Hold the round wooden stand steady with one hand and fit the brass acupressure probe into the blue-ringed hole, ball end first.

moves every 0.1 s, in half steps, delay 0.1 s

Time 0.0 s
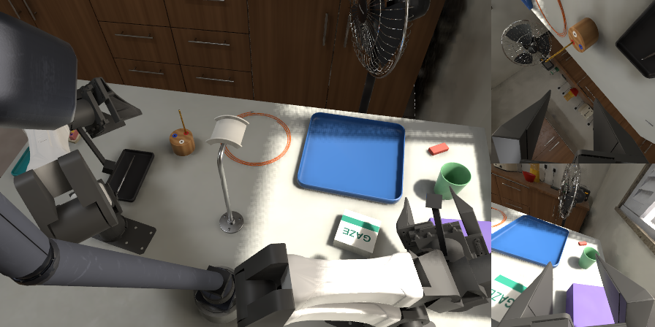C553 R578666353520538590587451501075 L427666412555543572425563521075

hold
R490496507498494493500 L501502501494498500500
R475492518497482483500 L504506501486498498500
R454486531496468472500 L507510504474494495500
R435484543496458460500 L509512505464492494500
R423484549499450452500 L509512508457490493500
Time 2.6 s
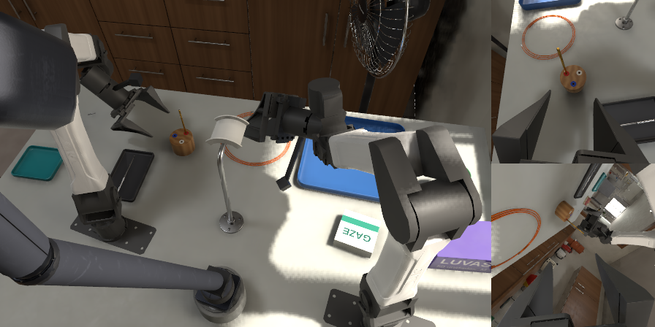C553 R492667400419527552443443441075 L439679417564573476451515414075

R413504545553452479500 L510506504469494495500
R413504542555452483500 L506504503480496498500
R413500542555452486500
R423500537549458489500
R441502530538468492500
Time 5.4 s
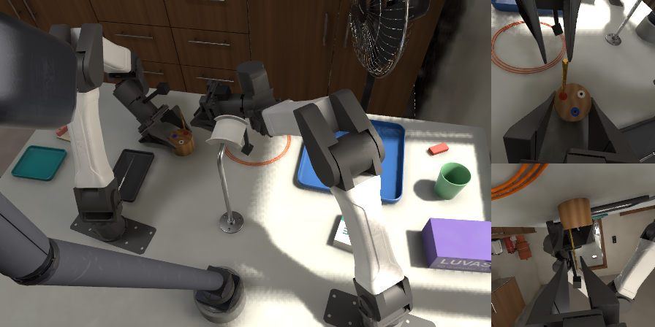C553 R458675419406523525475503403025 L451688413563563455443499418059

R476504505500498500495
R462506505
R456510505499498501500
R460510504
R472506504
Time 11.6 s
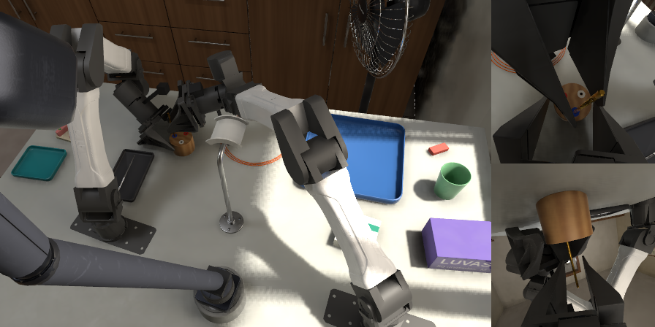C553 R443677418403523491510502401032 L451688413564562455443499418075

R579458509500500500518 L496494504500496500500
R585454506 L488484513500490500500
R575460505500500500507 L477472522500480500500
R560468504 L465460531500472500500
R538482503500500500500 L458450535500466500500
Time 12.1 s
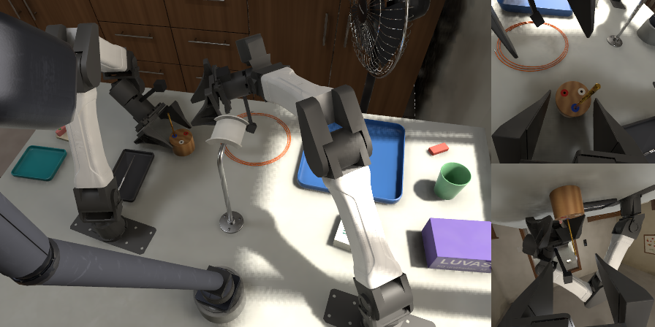C553 R460668420403523491510502400075 L449686414566563459448499415075

R518490501 L454444537499464499500
L458448532499468499500
L467458524500474500500
L479474513500484500500
L490486507
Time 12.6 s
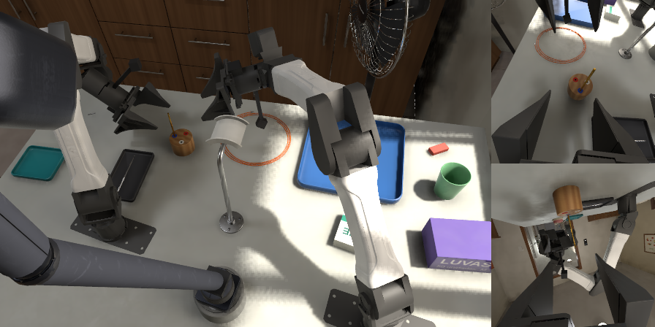C553 R465666420403523491509501400075 L440675422574563477471499404075

hold
hold
hold
hold
hold
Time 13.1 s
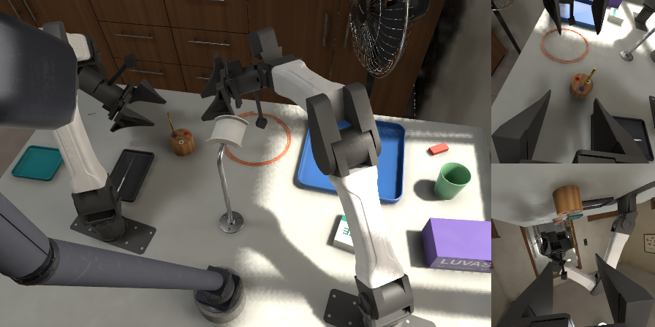C553 R465666420403523491509501400075 L439674423575563479474499403075

hold
hold
hold
hold
hold
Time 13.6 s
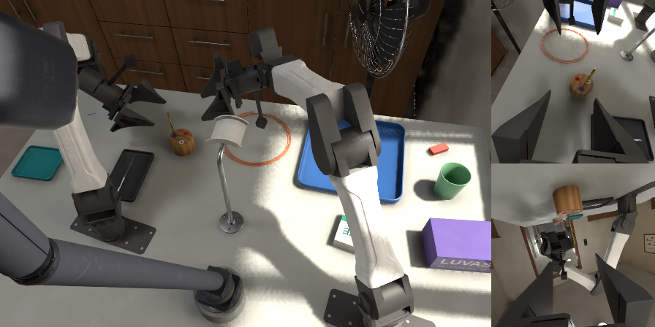C553 R465666420403523491509501400075 L439674423575563479474499403075

done
